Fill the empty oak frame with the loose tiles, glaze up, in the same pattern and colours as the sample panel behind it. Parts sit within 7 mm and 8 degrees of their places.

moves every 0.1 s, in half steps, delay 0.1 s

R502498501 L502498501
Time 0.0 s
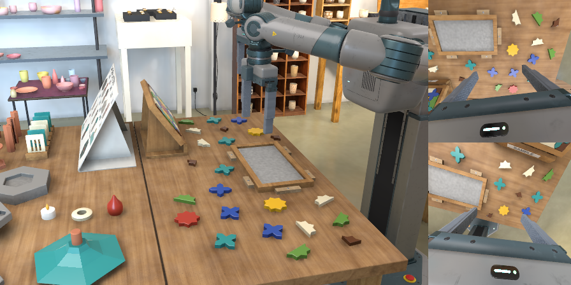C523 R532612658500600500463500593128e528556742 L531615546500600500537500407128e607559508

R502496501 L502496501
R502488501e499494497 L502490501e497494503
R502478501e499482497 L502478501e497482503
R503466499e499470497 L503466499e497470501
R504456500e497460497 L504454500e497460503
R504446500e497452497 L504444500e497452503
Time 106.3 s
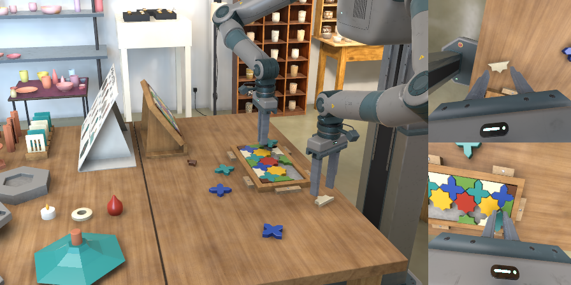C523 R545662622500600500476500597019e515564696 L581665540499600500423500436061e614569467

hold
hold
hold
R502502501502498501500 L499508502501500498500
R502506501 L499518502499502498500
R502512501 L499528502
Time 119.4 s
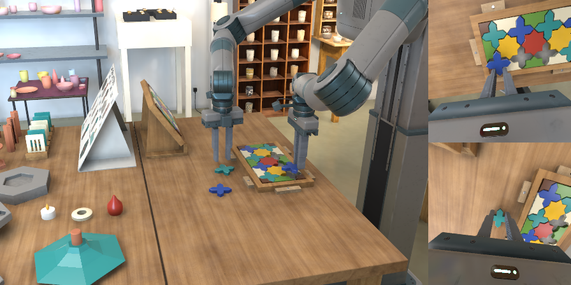C523 R508665592500600500594500533031e516571673 L570661573501600500477501597019e574572492

hold
hold
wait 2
R504508501502500501500 L499502502501500502500
R506516502 L498508501
R505526503 L498514501
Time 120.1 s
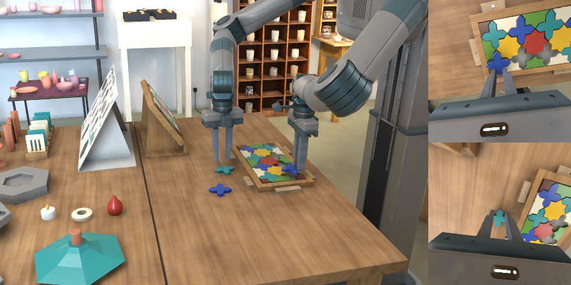C523 R508665592500600500594500533031e516572672 L569662573500600500477500597019e574573491

R503528503 L500516500
R501524502 L500516500
R501518502 L501516502
R499512502 L501514502
L501510502
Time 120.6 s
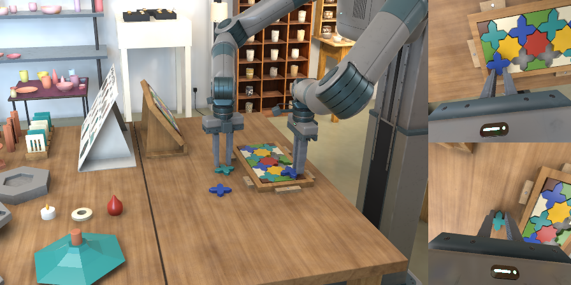C523 R509670592500600501594500533031e518574671 L569666573500600500477500597019e575574492

R502502501
hold
L502500501
hold
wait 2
R502500501500500500469 L501498502500500500510
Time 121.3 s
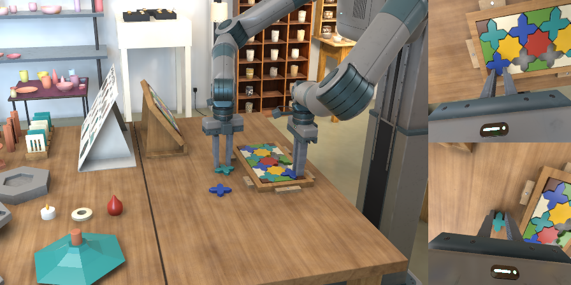C523 R509671592500600500594500533031e518574671 L569667572500600500477500597019e575574492

L499498502500500500508
hold
hold
hold
R502492501 L501484498500496500500
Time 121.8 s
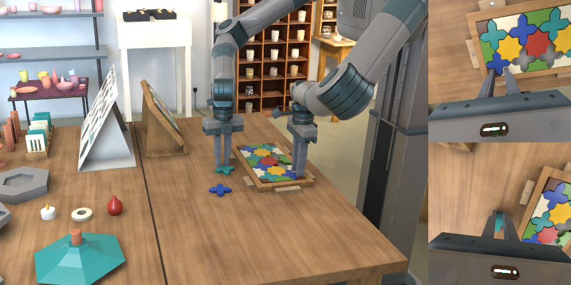C523 R509671592500600500594500533019e518574671 L569667573500600500477500597027e575574492

R501480502 L496462493500488500500e495478488
R502466501 L481454476500458500500e510474472
R504454501 L462462457500422500504
R512446503500502500500 L448478439500392500500
R524442502 L440490430500376500500
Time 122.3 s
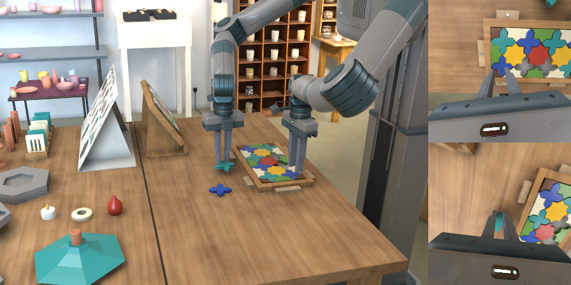C523 R509665592500600500594500533019e516571672 L564661567500600500446500584031e579571487

R543448503500504500500 L435496427500370500500
R563458504 L435498427500370500500
R579472507500504500500 L440498432500380500500
R591484508500504500500 L450498441500398500500
R597492507501506498500 L465498460499428502500
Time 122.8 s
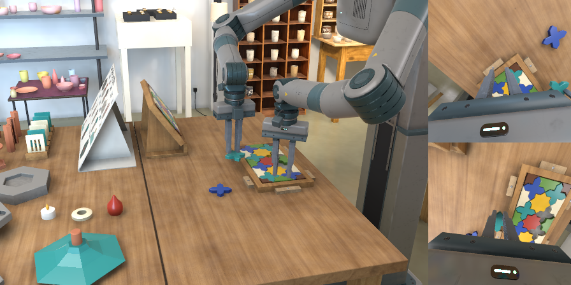C523 R521658593500600500595500531019e516570675 L551660553500600501401500515031e589572480

R600496506501506498500
R602498507501506498500 L494498492
R602498507500506500500
R602498507
R600498506500506500500
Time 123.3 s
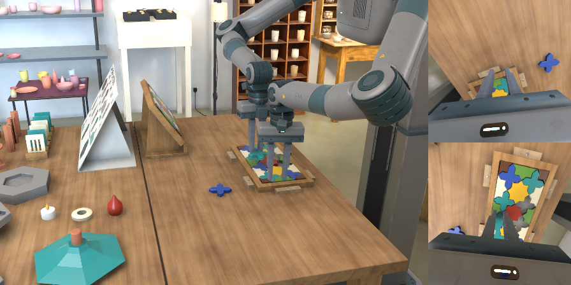C523 R541658594500600500596500527019e519576674 L549660550499600501400499498031e591573479

R592500506 L501498502
R583502506
R565506505500504500500
R550510505
R532512504
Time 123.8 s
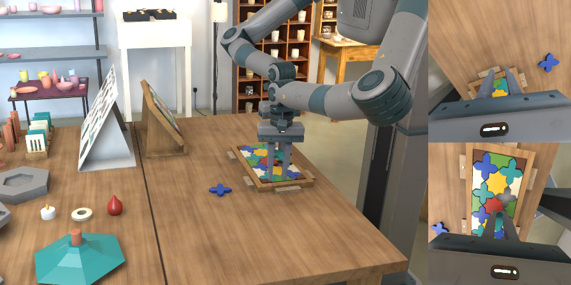C523 R556659594500600501597500524019e524582672 L549660550499600501400499498031e591573479

R518514503
R508514502
R503512503
R501508502
R501506502
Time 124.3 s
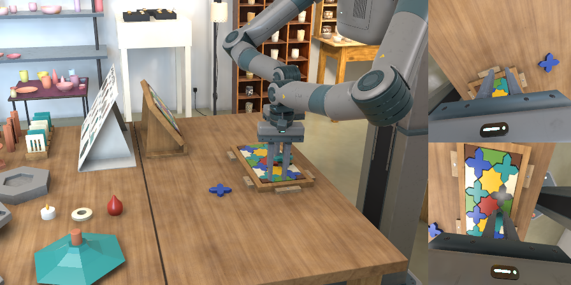C523 R558661594500600501597500524019e525584671 L549660550499600501400499498031e591573479

R499504502
hold
hold
hold
R501502502498498499500
R499506502
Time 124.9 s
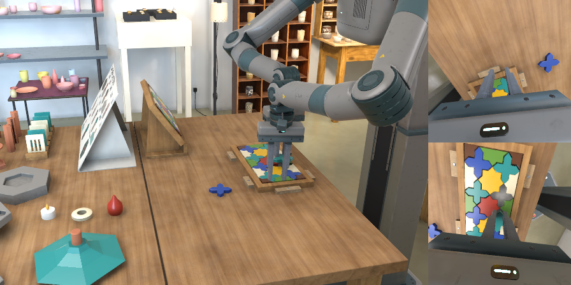C523 R558662594500600501597500524019e525584672 L549660550499600501400499498031e591573479

R499512502498496499500
R499516502
R501518502
R501516502
R501514502
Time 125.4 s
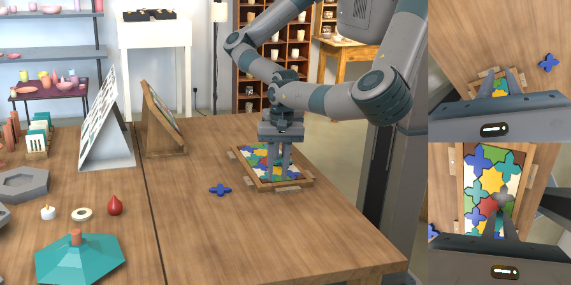C523 R557665595500600500597500526019e526585672 L549660550499600501400499498031e591573479

R502510501
hold
R502502501
hold
hold
hold
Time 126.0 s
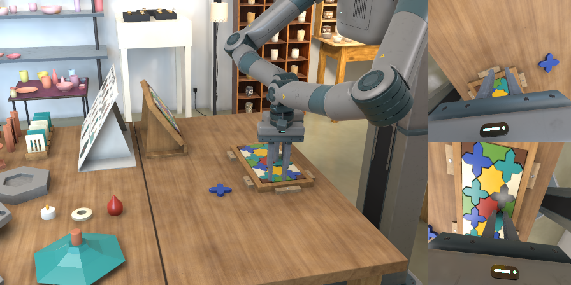C523 R557667594500600500597500525019e526586672 L549660550499600501400499498031e591573479

R501498502500500500510
R501498502500500500508
hold
hold
R501486502 L486498505
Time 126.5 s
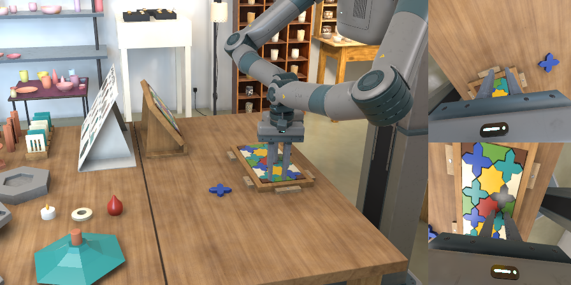C523 R557667594500600500597500525027e526586672 L549660550499600501400499498031e591573479

R501464502 L460498510
R501438504 L419498518
R500416506 L377496525
R496400515500500500513 L345496529e398490570
R490388528 L330496533
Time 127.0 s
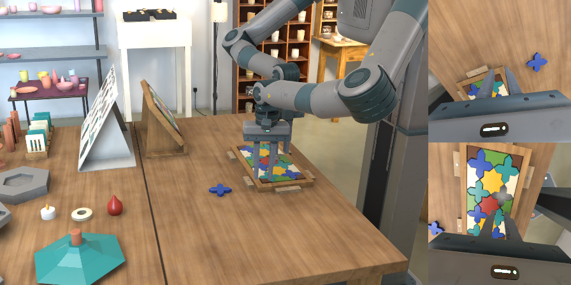C523 R557655595500600500597500525038e523582673 L532661553500600501400500498031e581572486

R479394556 L340500532
R465414592 L367506526
R454442626 L408512519
R445470651 L449514513
R440486662 L480512507
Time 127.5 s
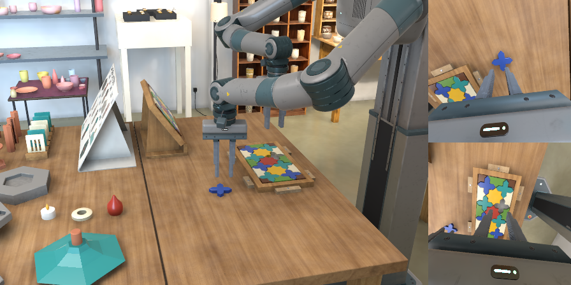C523 R550640613500600499597500526040e517571691 L507662558500600501400500498031e566572500

R437494665 L495510503
R435498665e539428688 L500510500
R435498665e551422681 L502508499
R438500663e562418672 L502506499
R438498661
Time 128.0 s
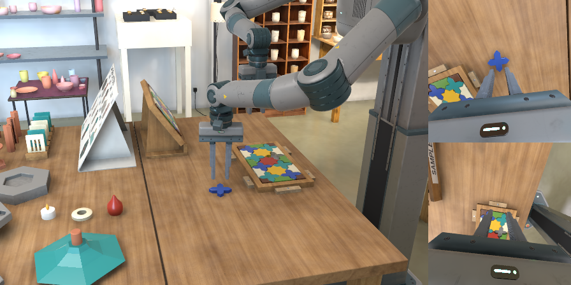C523 R537639646501600499597500526040e525557728 L506664558499600500400499498031e566573501

R445498643
R456498617
R471498579
hold
R495498517
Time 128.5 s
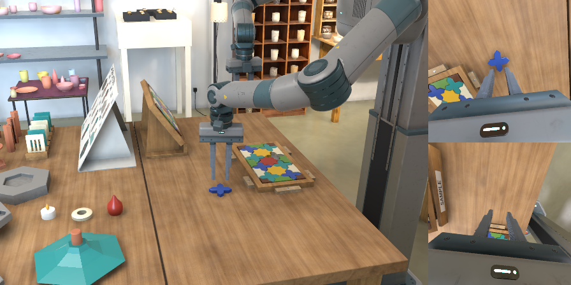C523 R528639668501600499597500526040e537547748 L507665558499600500400499498031e566573501

hold
hold
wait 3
R503498497
R503498495 L503498497
hold
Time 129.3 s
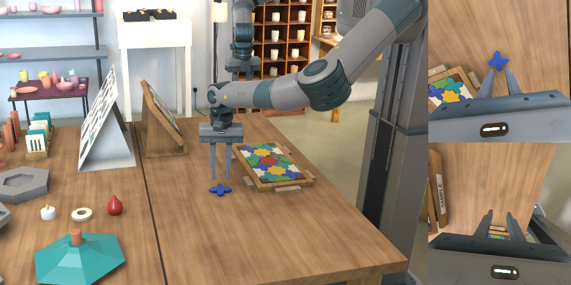C523 R528639668500600500597500525040e537546749 L506665558499600500400499498031e566573501

hold
hold
hold
L502508499501500498500
L502516499
L502526499499500498500
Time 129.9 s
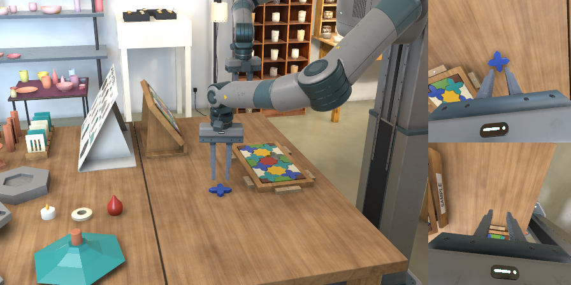C523 R528639668500600500597500525040e537547748 L507665558500600500400500498031e566573501

L502528499
L502526499
L502520499
L502512499
L502508499
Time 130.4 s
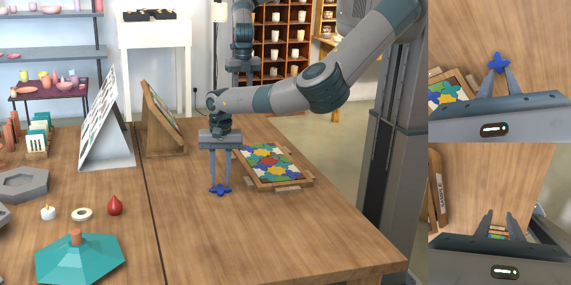C523 R528639668500600500597500525040e537547748 L507670558501600500400501498031e566575503

hold
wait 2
L502498501
hold
hold
L502498499502500501469
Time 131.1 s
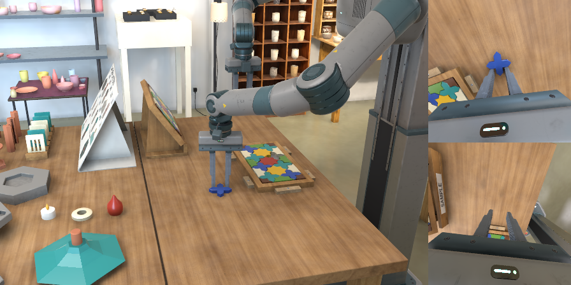C523 R528639668500600500597500525040e537547748 L507671558501600500400501498031e566576504

hold
hold
L502498499500500500500
L502486499
L502462501
L511438511500498500500
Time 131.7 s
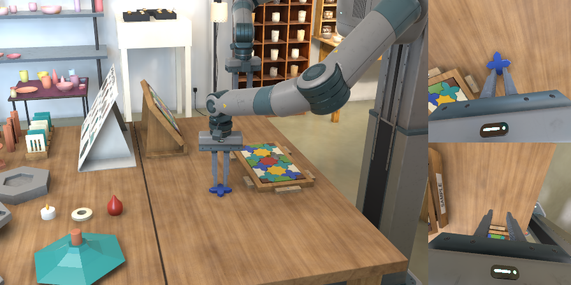C523 R528639668500600500597500525040e537547748 L507670558501600500400501498019e566575503

L531420533500496500500
L558426563500492500500
L584448595500490500500e494506513
L605472619500486500500
L616488632501484498500
